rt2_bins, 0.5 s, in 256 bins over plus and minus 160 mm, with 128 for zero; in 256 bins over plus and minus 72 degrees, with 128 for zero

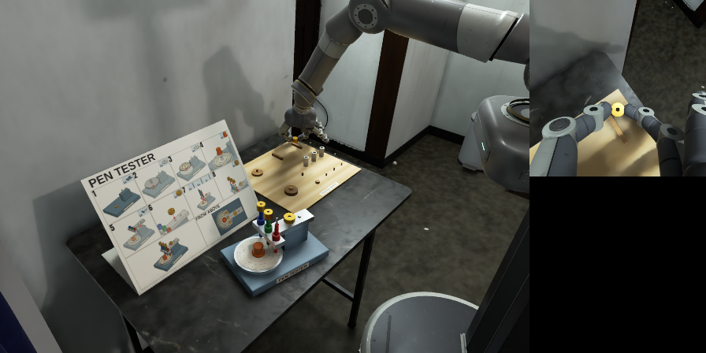R 675 -411 39, 21 -40 -89, -89 -46 0, 16, tips 0 -21 176, 30 113 167, 0 19 178, -30 117 163. Base. Camera 368 853 745, 27 -78 -57, -95 -32 -1

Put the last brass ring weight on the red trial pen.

0 121 160 192 128 128 138 251 128 126 129 128 128 128 128 130 129 128 119 133 128 128 128
